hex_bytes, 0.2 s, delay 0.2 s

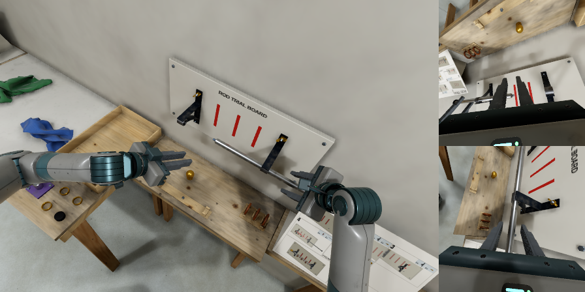R 305 631 364, -12 78 61, 45 -50 74, 50. L -21 664 446, 67 53 52, -62 0 79, 25. Base. Camera 951, 11 79 60, 99 -14 0

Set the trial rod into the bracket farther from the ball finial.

6B67FE7728008008009B8800800800800800800CEB800800800
